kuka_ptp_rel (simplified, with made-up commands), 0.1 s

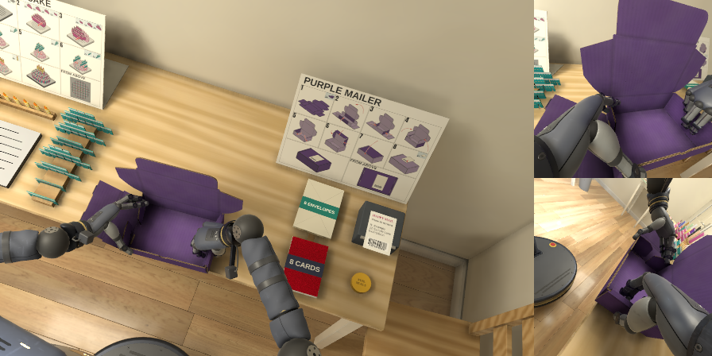R joints 39 35 -54 90 79 -72 -60, 467 -116 40, 0 -6 -100, -12 99 -6, 20, tips 14 30 124, 23 65 125, 6 64 125, -10 43 57, -22 41 53. L joints 24 51 -66 114 -6 -31 113, 463 89 69, 16 -69 -71, -99 -13 -10, 96, tips 19 22 117, 21 -114 120, 6 -119 119, -15 -112 117, -28 -110 98. Torso joints 784. Base. Camera 130 -278 1265, 44 6 -89, 31 -95 9

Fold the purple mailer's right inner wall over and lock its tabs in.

R: GRIP(19.3)
L: PTP_REL {A1 0.22, A2 0.03, A3 -0.19, A4 0.03, A5 0.21, A6 -0.10, A7 -0.21}
L: SET_thumb({thumb_x -1.0, thumb_y -0.4, thumb_z -0.2})
L: SET_ring({ring_x 1.0, ring_y 0.3, ring_z 0.4})
L: SET_little({little_x 0.9, little_y 1.2, little_z 1.2})
